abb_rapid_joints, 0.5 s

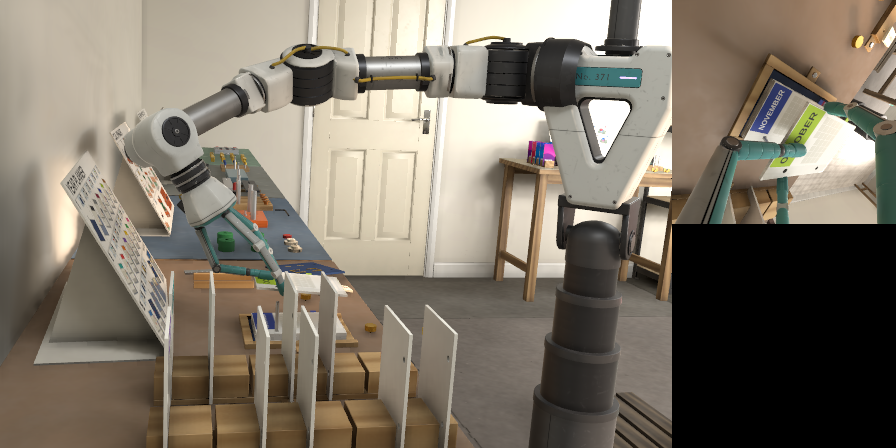R joints 90 54 -117 50 -52 95 34, 512 -403 880, -39 38 -84, -59 59 55, 88, tips 0 23 184, 57 30 202, -56 30 202. Torso joints 369. Base. Camera 1400 330 1222, -82 -54 -19, -56 82 6
MoveAbsJ [89.8,53.8,-117.3,49.8,-52.4,94.5,34.4], vmax, fine, tool0;
g_MoveTo 88.3;
Set_thumb [0.0,23.3,184.1];
Set_index [57.4,29.7,202.4];
Set_middle [-56.3,29.8,202.3];
Set_torso [369.3];
Set_base [0.0,0.0,0.0];

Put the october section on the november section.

MoveAbsJ [88.3,52.7,-117.3,47.8,-51.8,94.7,33.0], vmax, fine, tool0;
g_MoveTo 73.5;
Set_thumb [0.0,23.0,184.3];
Set_index [47.4,27.9,202.9];
Set_middle [-46.6,28.1,202.8];
Set_base [0.1,0.1,0.0];
